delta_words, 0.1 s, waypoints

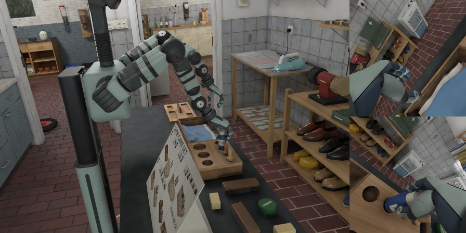R 170 606 1156, 1 100 -1, 100 -1 -7, 29, tips 13 18 104, 18 59 105, 3 59 105, -10 53 102. L 167 546 1412, -21 98 -1, -98 -21 -6, 36, tips 13 -15 105, 18 -63 105, 4 -64 105, -11 -64 102. Base. Camera 728, -3 39 92, 100 8 0

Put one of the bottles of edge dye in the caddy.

R down 6 close 14t501517496i499491498m500493498r500500500 L right 0 tipaway 0 open 1t500500500i500500500m500500500r500500500 B500500500
